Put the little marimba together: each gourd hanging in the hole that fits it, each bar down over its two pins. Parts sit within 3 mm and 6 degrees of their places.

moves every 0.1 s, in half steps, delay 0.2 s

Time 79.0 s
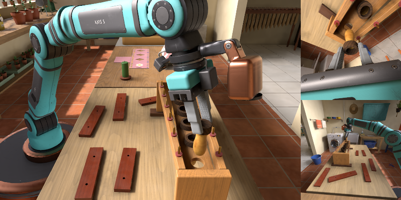C529 R527570344526595481559500581037

R498578501500500500500
R497578500
R497570500
R497558502
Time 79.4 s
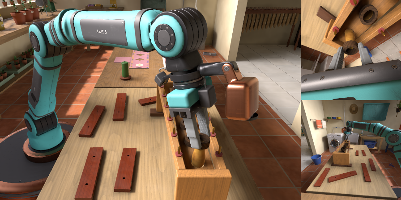C529 R527582344525595481559500581037

R497540502
R498526504
R497514502
hold
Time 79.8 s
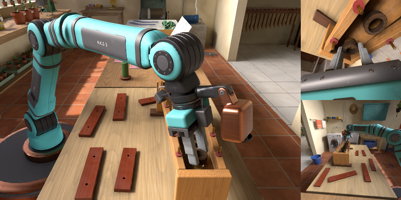C529 R527591344525595481559500581037

hold
hold
R498496501500500500511
hold
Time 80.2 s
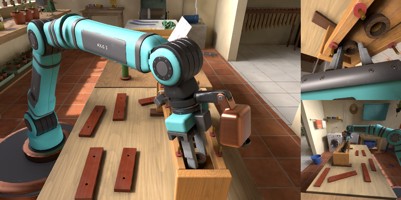C529 R527593344525595481559500581037

hold
hold
R495486504
R490468507
R485442516500498500500
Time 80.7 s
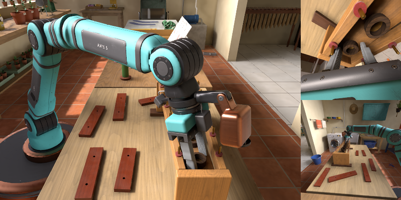C529 R527593344525595481559500581048

R482416526500494500500
R477398544500488500500
R475392568500484500500
R471394593499480498500
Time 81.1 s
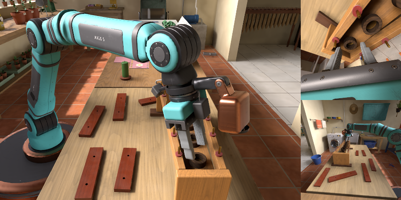C529 R525583347526595482557500582048

R469406614499478498500
R470422628499476498500
R470438638500474500500
R470452646500474500500
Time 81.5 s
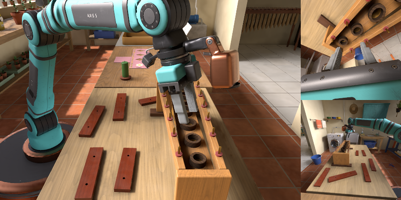C529 R521568362528595484548501588048

R471464650502472499500
R470474653502472499500
R471484654502470499500
R473492653500470500500
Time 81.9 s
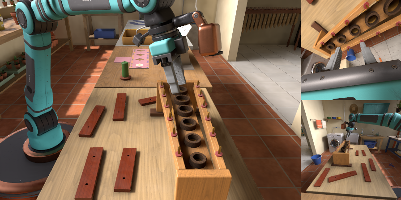C529 R517562385530595488534501594048

R474500655500468500500
R476508654500468500500
R476514654502468499500
R478522653502468499500
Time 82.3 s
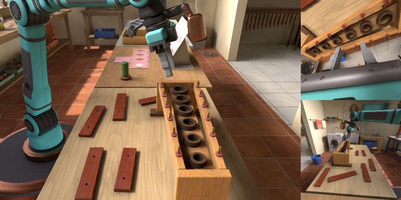C529 R513562408532594493519501598048

R478530653502468499500
R479538651502468499500
R480546649503468500500
R483554643502470499500
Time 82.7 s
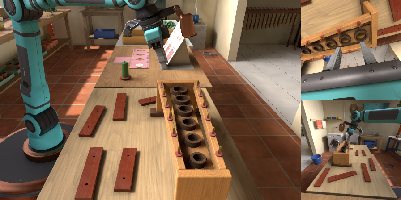C529 R510566431533594499502501600048

R485562639500470500500
R487570635500470500500
R491580630500472500500
R494592621502472499500
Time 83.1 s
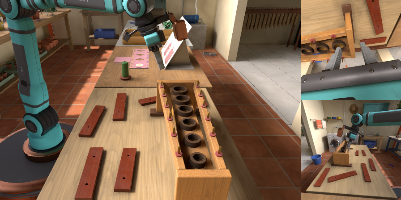C529 R508576453533594504485501599048

R497602611502474499500
R500614599503476500500
R502624585503476500500
R507626567503480500500
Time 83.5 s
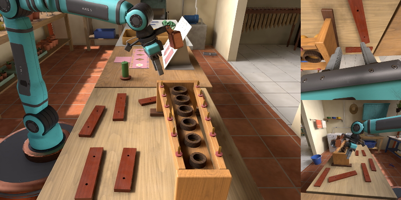C529 R508591470532594509472501596048

R510620547502482499500
R510602530500488500500
R511578519500492500500
R508550511
